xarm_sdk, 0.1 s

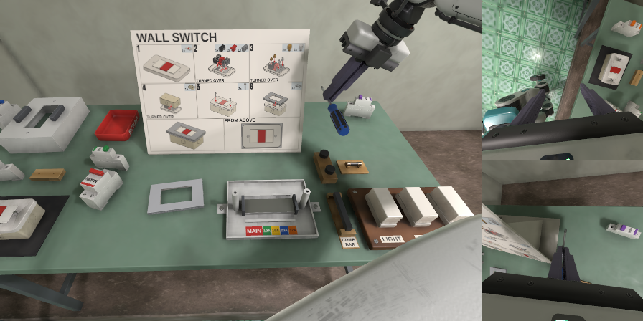R 519 -462 131, 31 22 -92, -38 -86 -34, 4. L 340 310 178, 0 0 -100, 100 0 0, 90. Base. Head -25 48. Camera 141 -33 456, 61 -28 -74, -42 -91 0
right.set_servo_cartesian([519.1, -462.2, 130.8, -160.0, -10.3, -27.8])
right.set_gripper_position(29)
left.set_servo_cartesian([339.5, 309.9, 178.2, 180.0, 0.2, 90.0])
left.set_gripper_position(596)
base.move(0.0, 0.0, 0.0)
head.move(-24.8, 48.0)

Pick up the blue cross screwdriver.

right.set_servo_cartesian([463.4, -437.7, 129.8, -159.8, -9.5, -27.6])
right.set_gripper_position(2)
left.set_servo_cartesian([339.6, 309.9, 178.2, 179.9, 0.1, 90.0])
head.move(-24.7, 48.0)
